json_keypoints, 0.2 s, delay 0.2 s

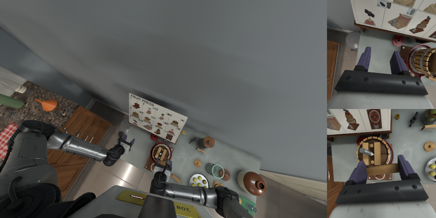R 150 -5 253, 61 -7 -79, -10 -99 1, 75. L 242 259 241, 63 -13 -77, -21 -98 0, 50. Base. Head 11 69. Camera 215 11 1023, 36 7 -93, 19 -98 0
{"right": {"points": [76.8, 3.1, 347.7, 154.8, 42.3, 252.7, 145.3, -52.2, 253.3]}, "left": {"points": [166.3, 274.5, 332.8, 234.3, 224.4, 240.6, 249.0, 292.9, 240.9]}, "base": [0.0, 0.0, 0.000], "head": [0.195, 1.199]}

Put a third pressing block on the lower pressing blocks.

{"right": {"points": [100.8, 47.5, 334.2, 182.2, 71.9, 239.4, 163.1, -11.0, 239.9]}, "left": {"points": [166.8, 275.0, 333.1, 234.7, 224.9, 241.0, 249.4, 293.4, 241.2]}, "base": [0.0, -0.2, 0.000]}
